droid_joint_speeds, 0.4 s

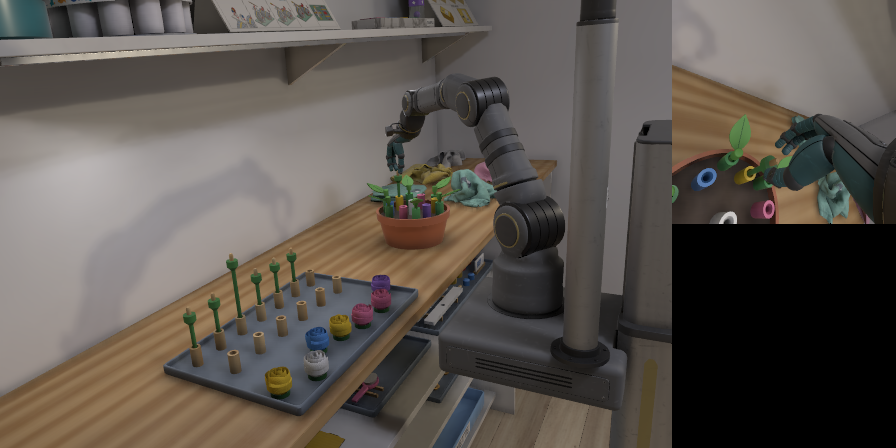R joints 34 25 -9 76 8 42 -5, 496 -353 197, 3 0 -100, 77 -64 2, 29, tips 13 19 105, 20 60 105, 5 61 105. Torso joints 539. Base. Camera -167 1029 524, 51 -81 -30, -85 -51 -8

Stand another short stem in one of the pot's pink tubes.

[-0.37, -0.16, 0.03, 0.19, -0.21, -0.02, 0.26, 0.62, 0.000, 0.000, 0.000, 0.000, 0.000, 0.000, 0.000, 0.000, 0.000, 0.000, 0.000, 0.000, 0.000]
